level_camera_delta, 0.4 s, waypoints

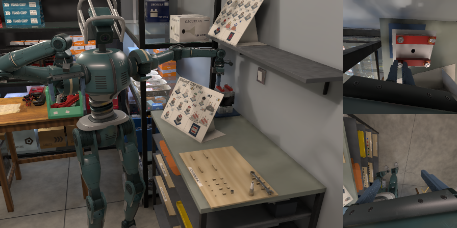R -406 424 1165, 0 100 0, -82 0 -58, 110. L 329 640 2023, 1 100 -2, 6 -2 -100, 12. Base. Camera 842, 0 40 92, 100 -1 0

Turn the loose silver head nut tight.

R500500500 L499500500501609499497 B500500500
